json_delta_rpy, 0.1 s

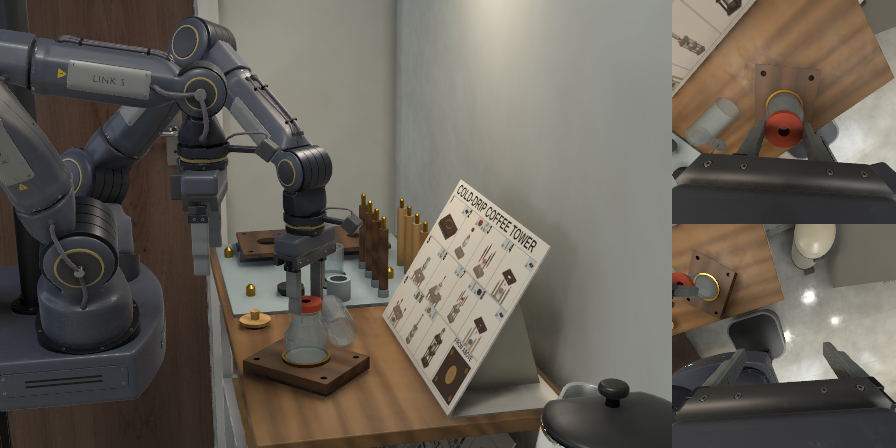R 241 -336 293, 0 0 -100, -20 -98 0, 110. L 409 -123 129, 0 0 -100, -70 -71 0, 51. Base. Camera 172 -1631 712, 18 94 -28, 98 -19 -1

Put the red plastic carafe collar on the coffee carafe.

{"left": {"position": {"x": 0.1, "y": 0.1, "z": -0.9}, "grip": 0.38}}
